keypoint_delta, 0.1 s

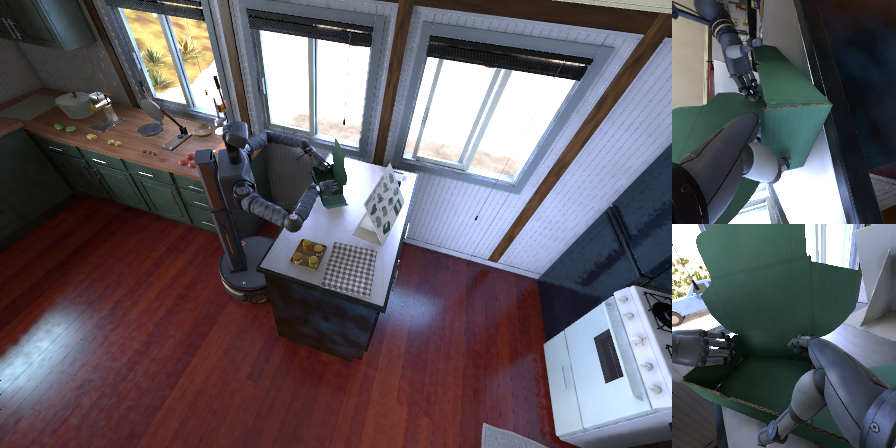R -13 1254 1522, -15 65 75, 95 -13 29, 96, tips 15 -24 116, 21 118 117, 4 118 118, -13 119 114, -29 118 91. L -14 1281 1724, 72 68 14, -23 4 97, 3, tips 12 -42 122, 21 -59 124, 5 -60 124, -13 -60 121, -28 -60 109. Base. Camera 1327, 3 73 68, 100 -4 0

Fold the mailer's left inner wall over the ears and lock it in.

R505509501493495500495503499t500500500i500500501m500499500r493492503l504502497 L505516497495504497493505505t506473486i499513496m500508497r501505498l501500499 B500500500
